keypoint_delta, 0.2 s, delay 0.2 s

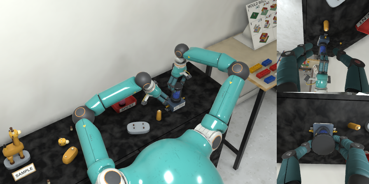R 223 1158 1342, 0 100 1, -76 0 -65, 47, tips 0 -32 145, 12 32 146, -12 31 146. L 115 1109 1202, 35 83 43, -78 0 63, 54, tips 0 36 146, 12 -35 147, -12 -35 147. Base. Camera 1299, 1 67 75, 100 -1 0

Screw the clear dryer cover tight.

R502500499500500447499500552t500526492i500479495m500480495 L500500500497499503504499497t500500500i500499500m500500500 B500500500
